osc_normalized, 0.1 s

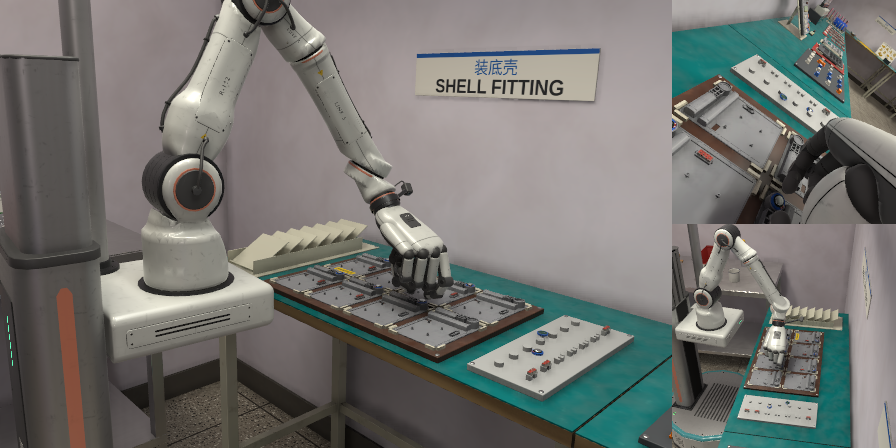R 501 -153 25, 1 0 -100, 11 -99 1, 11, tips 24 44 155, 25 89 157, 9 63 94, -14 59 82, -32 58 74. Base. Camera -341 -998 456, 58 78 -23, 81 -59 2

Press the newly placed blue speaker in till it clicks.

[-0.006, 0.033, -0.010, 0.000, 0.000, 0.000, 0.76, 0.000, 0.000, 0.000, 0.000, 0.000, 0.000, 0.000, -0.003, 0.018, 0.000, -0.004, 0.022, 0.000, 0.001, 0.013, 0.000, 0.000, 0.000]
